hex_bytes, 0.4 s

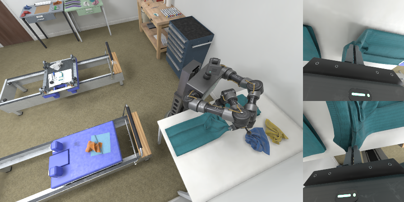R 614 1110 629, -2 99 11, -94 2 -35, 4. L 695 1112 417, -13 98 14, -93 -7 -36, 4. Base. Camera 2081, -2 84 54, 100 2 0

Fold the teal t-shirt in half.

7F78447A78057DD802F927EF8487AA7FD7F8800F67800800800
